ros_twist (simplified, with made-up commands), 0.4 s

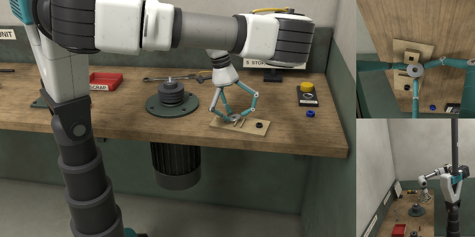R 495 -112 -1, 12 -20 -97, 98 19 8, 47, tips 0 -30 167, 26 15 168, -26 15 168. Base. Camera -168 -813 598, 46 73 -51, 83 -56 -6

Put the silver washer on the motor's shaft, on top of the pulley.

twist: {linear: {x: 0.000, y: -0.002, z: -0.014}, angular: {x: 0.03, y: -0.01, z: 0.00}}
gripper: {position: 0.048}
thumb: {thumb_x: 0.000, thumb_y: 0.000, thumb_z: 0.000}
index: {index_x: 0.000, index_y: 0.000, index_z: 0.000}
middle: {middle_x: 0.000, middle_y: 0.000, middle_z: 0.000}
cmd_vel: {linear: {x: 0.000, y: 0.000}, angular: {z: 0.000}}
